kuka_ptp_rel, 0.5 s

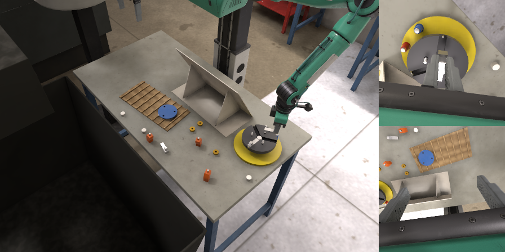R joints 90 16 -69 102 -85 111 -93, 502 6 1400, 0 0 -100, 0 -100 0, 110. L joints 58 106 -111 115 73 -40 -44, 221 598 1016, 0 -1 -100, 85 52 0, 11. Torso joints 911. Base. Camera 1043 1001 2023, -42 -50 -76, -76 65 -1

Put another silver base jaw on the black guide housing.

R: PTP_REL {A1 0.00, A2 0.03, A3 0.02, A4 0.13, A5 0.03, A6 0.00, A7 0.10}
L: PTP_REL {A1 -1.90, A2 -4.76, A3 -3.31, A4 -3.93, A5 -2.75, A6 5.26, A7 3.59}
L: GRIP(0.2)
